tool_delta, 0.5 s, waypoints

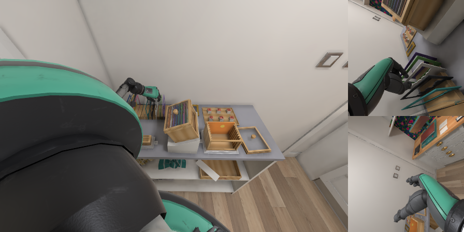R 566 114 -57, -24 -3 97, 92 32 24, 96, tips 15 -12 123, 21 106 124, 4 106 125, -13 107 122, -28 104 102. L -120 548 664, 9 89 45, -99 10 0, 4, tips 15 -33 124, 16 -61 125, 7 -44 74, -10 -40 66, -21 -39 60. Base. Head 45 46. Camera 670, 0 72 69, 100 0 0

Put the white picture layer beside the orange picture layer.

R500500500 L503502506500500500497t500497500i500502500m500500500r500500499l500500500 B500500500 E500500
